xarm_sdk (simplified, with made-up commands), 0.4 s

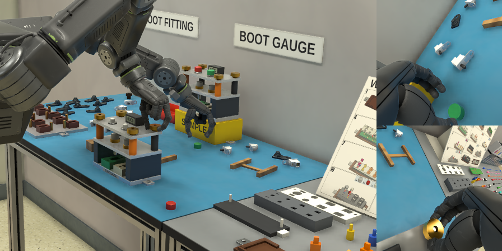R 452 -68 138, -1 0 -100, 62 -79 -1, 19, tips 9 24 104, 21 56 105, 5 54 104, -9 36 47, -18 35 43. L 698 95 44, 0 0 -100, -94 35 0, 38, tips 13 -14 104, 20 -64 105, 5 -65 105, -8 -34 56, -18 -33 50. Base. Camera -308 -1332 549, 54 80 -27, 83 -55 4
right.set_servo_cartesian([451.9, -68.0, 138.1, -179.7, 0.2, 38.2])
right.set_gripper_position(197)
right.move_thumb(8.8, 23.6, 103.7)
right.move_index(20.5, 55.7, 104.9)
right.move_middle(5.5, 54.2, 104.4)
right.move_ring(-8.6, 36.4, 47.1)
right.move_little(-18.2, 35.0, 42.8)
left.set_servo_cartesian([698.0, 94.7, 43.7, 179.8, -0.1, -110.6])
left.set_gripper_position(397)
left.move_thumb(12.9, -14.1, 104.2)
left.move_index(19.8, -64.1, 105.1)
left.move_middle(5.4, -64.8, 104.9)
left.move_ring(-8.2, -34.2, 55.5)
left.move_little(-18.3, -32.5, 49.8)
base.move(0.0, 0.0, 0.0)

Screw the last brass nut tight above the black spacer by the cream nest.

right.set_servo_cartesian([456.1, -66.1, 138.5, -180.0, -0.1, 11.2])
right.set_gripper_position(28)
right.move_thumb(25.5, 58.6, 84.6)
right.move_index(16.9, 33.7, 95.9)
right.move_middle(4.3, 39.6, 97.5)
right.move_ring(-8.8, 35.8, 46.8)
right.move_little(-17.9, 35.0, 42.8)
left.set_servo_cartesian([698.3, 95.4, 43.5, 179.8, -0.1, -110.6])
left.move_thumb(13.3, -14.0, 104.2)
left.move_index(19.9, -64.4, 105.5)
left.move_middle(5.3, -65.3, 105.0)
left.move_ring(-8.3, -34.2, 55.1)
left.move_little(-18.0, -32.6, 49.1)
base.move(0.2, 0.0, 0.0)
